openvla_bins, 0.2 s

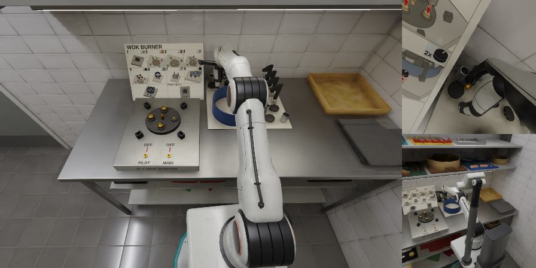R 107 -317 1098, 0 60 80, 15 -79 60, 69, tips 21 20 177, 33 110 178, 9 110 178, -14 57 94, -30 55 85. Base. Camera 711, 0 -61 -80

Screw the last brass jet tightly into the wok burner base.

128 128 127 128 128 128 91 128 133 128 128 122 128 128 121 128 128 128 128 128 128 128 128 128 128
